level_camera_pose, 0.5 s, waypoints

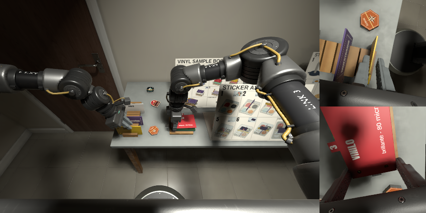R 77 564 368, 0 100 0, 0 0 -100, 84. L -149 513 310, 43 90 0, 1 -1 -100, 14. Base. Head 0 50. Camera 616, 0 77 64, 100 0 0
R519641342500600500500500400084 L463628328543590500501499400014 B500500500 E500500

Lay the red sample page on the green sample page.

R519644342500600500500500400075 L463631328 E498499
